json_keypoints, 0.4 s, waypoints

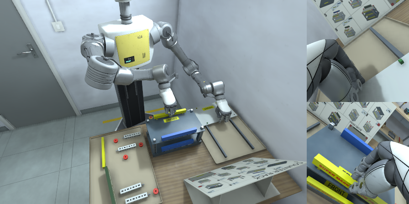R 518 18 186, -1 1 -100, 98 -22 -1, 8, tips 16 38 136, 23 63 137, 7 62 137, -11 43 71. L 652 334 31, 20 -5 -98, -95 24 -21, 0, tips 22 -47 87, 19 -48 133, 7 -47 81, -11 -43 72. Base. Camera 1001 -354 871, -62 34 -71, 50 87 -2
{"right": {"points": [519.4, 16.8, 306.0, 504.4, 21.4, 186.3, 531.5, 15.3, 185.9], "thumb": [16.4, 38.5, 136.1], "index": [22.9, 62.8, 136.5], "middle": [6.7, 62.1, 136.9], "ring": [-10.6, 43.3, 71.4]}, "left": {"points": [627.4, 340.0, 148.6, 642.1, 336.7, 29.2, 661.1, 332.0, 33.3], "thumb": [22.4, -47.0, 86.8], "index": [19.1, -48.5, 133.3], "middle": [6.7, -46.8, 80.6], "ring": [-11.1, -43.1, 71.6]}, "base": [0.0, 0.0, 0.000]}

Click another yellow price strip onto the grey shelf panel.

{"right": {"points": [519.2, 18.1, 304.1, 509.2, 20.0, 184.1, 528.8, 16.1, 184.1], "thumb": [24.1, 74.1, 121.3], "index": [21.4, 43.0, 128.2], "middle": [5.5, 48.3, 130.8], "ring": [-10.7, 43.4, 70.9]}, "left": {"points": [627.3, 339.8, 148.8, 642.0, 336.7, 29.3, 661.0, 331.9, 33.4], "thumb": [22.2, -47.6, 86.8], "index": [18.3, -50.3, 133.9], "middle": [6.7, -46.8, 80.5], "ring": [-11.1, -43.1, 71.5]}, "base": [0.1, -0.1, 0.000]}
